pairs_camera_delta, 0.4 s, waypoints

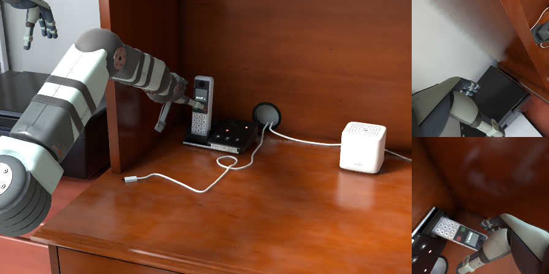R -36 -93 1657, 67 26 69, -55 -44 71, 81, tips 13 -9 104, 18 87 105, 3 88 105, -11 88 102. L -361 -213 1499, 1 92 40, -36 37 -85, 81, tips 13 10 103, 18 -89 104, 3 -89 105, -11 -90 102. Camera 706, -1 -92 -40

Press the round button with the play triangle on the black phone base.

R: position x=+18 y=+9 z=-21 rotation rx=+2.8 ry=+5.3 rz=+30.4 grip=-1 thumb thumb_x=+0 thumb_y=+0 thumb_z=+0 index index_x=+0 index_y=+0 index_z=+0 middle middle_x=+0 middle_y=+0 middle_z=+1 ring ring_x=+0 ring_y=+0 ring_z=+0 | L: position x=+0 y=+0 z=+0 rotation rx=+0.1 ry=+0.0 rz=-0.1
